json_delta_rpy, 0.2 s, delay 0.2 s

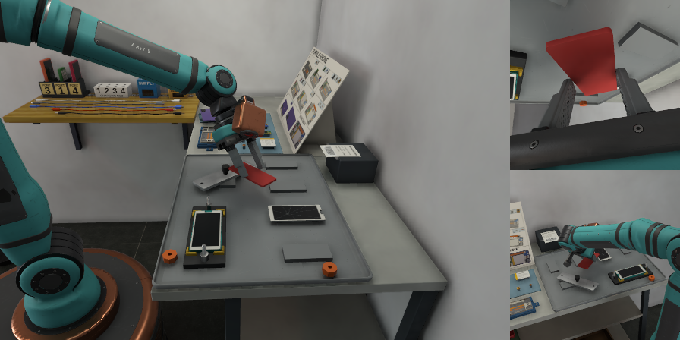R 574 -16 81, 32 -50 -80, 85 53 0, 50. Camera 404 -705 473, 22 85 -49, 97 -23 3

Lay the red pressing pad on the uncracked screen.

{"arm": {"position": {"x": -28.5, "y": -30.8, "z": 0.3}, "rotation": {"roll": 0.1, "pitch": 0.1, "yaw": -8.3}, "grip": 0.42}}
